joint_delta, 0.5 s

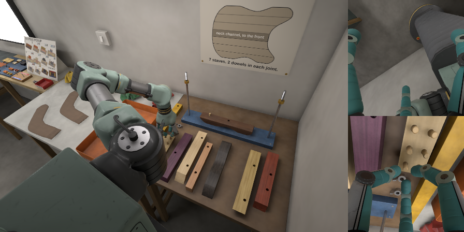R joints 92 15 126 108 83 64 43, 284 -536 70, 0 0 -100, 99 -11 0, 20, tips 0 -18 147, 15 9 146, -15 9 146. L joints 129 40 -82 112 -100 137 -61, 340 177 532, 0 0 -100, 0 -100 0, 142, tips 0 82 147, 71 -41 147, -71 -41 147. Torso joints 472. Base. Camera -165 -105 787, 49 -52 -70, -80 -59 -11

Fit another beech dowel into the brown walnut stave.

R457508528465532490502501i500500500m500500500 L489503504512500491513500 T507 B500500500
